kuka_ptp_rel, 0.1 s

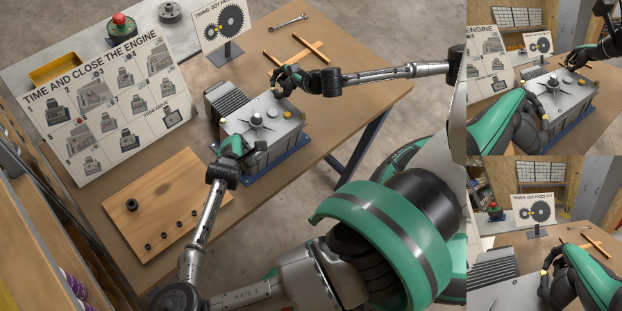R joints 42 43 -69 107 9 -63 119, 517 -95 1001, 32 46 -82, 82 -58 0, 1, tips 16 37 105, 20 60 108, 7 45 63, -10 43 56, -22 42 51. L joints 44 65 -76 117 59 -25 51, 391 89 1001, -16 -55 -82, -96 27 0, 1, tips 18 -36 106, 18 -59 107, 6 -45 63, -10 -42 56, -22 -42 51. Torso joints 436. Base. Camera 5 471 1926, 39 -32 -87, -63 -78 0

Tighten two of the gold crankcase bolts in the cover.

R: PTP_REL {A1 -0.21, A2 -0.33, A3 0.12, A4 0.12, A5 -0.58, A6 -1.03, A7 0.75}
R: GRIP(0.0)
L: PTP_REL {A1 1.03, A2 -0.03, A3 -0.92, A4 -0.56, A5 3.16, A6 0.36, A7 -3.39}
L: GRIP(0.0)
